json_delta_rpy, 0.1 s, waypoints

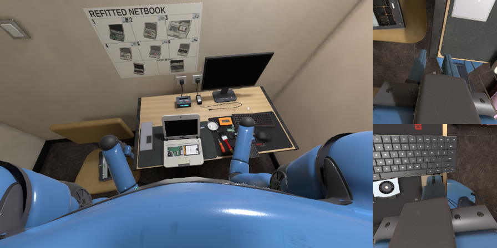R 357 -430 810, -26 -30 -92, -93 -18 32, 3. L 330 325 855, 0 1 -100, -1 -100 -1, 34. Base. Head -5 60. Camera 96 -6 1614, 49 -4 -87, -8 -100 0

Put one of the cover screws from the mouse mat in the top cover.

{"right": {"position": {"x": -1.5, "y": 55.4, "z": -2.0}, "rotation": {"roll": 10.8, "pitch": 2.7, "yaw": 27.4}, "grip": 0.06}, "left": {"position": {"x": 0.1, "y": -0.1, "z": 0.2}, "rotation": {"roll": -0.1, "pitch": 0.1, "yaw": -0.1}}, "base": {"forward": -0.1, "left": -0.1, "turn_left": 0.0}, "head": {"pan": -0.6, "tilt": 0.0}}
